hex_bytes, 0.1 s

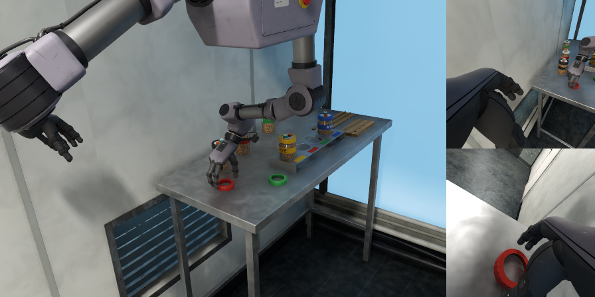R -36 656 1249, 0 100 0, -78 0 -62, 81, tips 15 -1 124, 25 94 126, 5 95 125, -11 40 66, -27 38 60. L -408 365 913, 49 87 9, 16 2 -99, 87, tips 15 4 124, 25 -97 126, 5 -98 126, -15 -98 121, -38 -95 107. Base. Camera 687, -3 39 92, 100 7 0

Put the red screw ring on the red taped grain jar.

7FE7FE83380080080042E80081A8008017E68008007ED80080080080080080080080080080080080080017A800800800800800800800800800800800800800800800800800800
